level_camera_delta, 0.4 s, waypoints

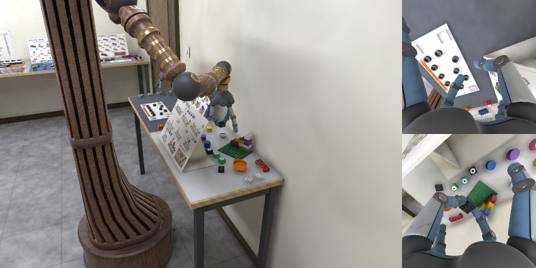R 105 657 1437, -1 100 -1, 80 1 60, 24, tips 0 -22 178, 116 0 177, 0 22 178, -116 0 177. L -250 745 2166, 0 100 0, 71 0 71, 40, tips 0 30 179, 146 0 157, 0 -30 178, -146 0 157. Base. Camera 864, 0 45 89, 100 0 0

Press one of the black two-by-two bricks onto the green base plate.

R509628558501480499485t500530479i500500500m500457467r499500500 L500500500500500500501t500500500i499500500m500500500r500500501 B500500500
